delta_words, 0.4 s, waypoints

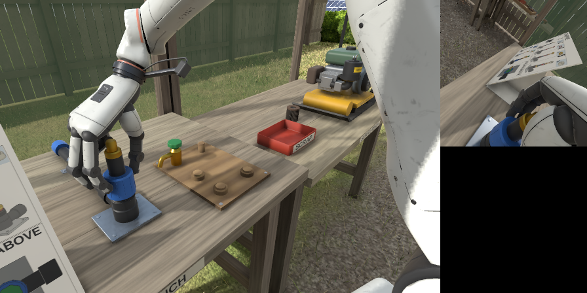R -209 310 452, 1 100 0, -62 1 -78, 50, tips 20 30 176, 34 101 178, 9 102 177, -15 61 79, -31 60 72. Base. Camera 427, 0 48 88, 100 0 0

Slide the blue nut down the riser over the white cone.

R right 1 near 1 cw 44 tipleft 1 close 15t503524494i498489498m500488496r500500500l501500500 B500500500
